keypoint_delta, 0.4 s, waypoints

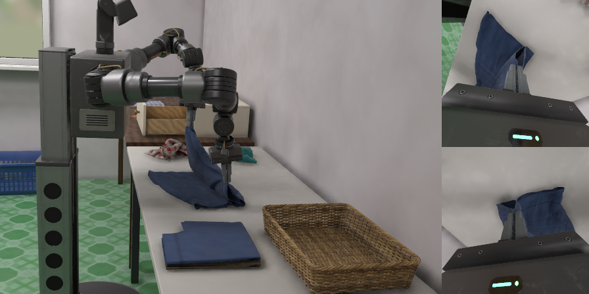R 55 551 1731, 12 98 13, -97 14 -21, 3. L -105 447 2145, -5 99 -15, 75 14 65, 2. Base. Camera 666, 1 24 97, 100 -6 0

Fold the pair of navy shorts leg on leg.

R501499500502500501494501499 L499499500505501503499500497 B500500500
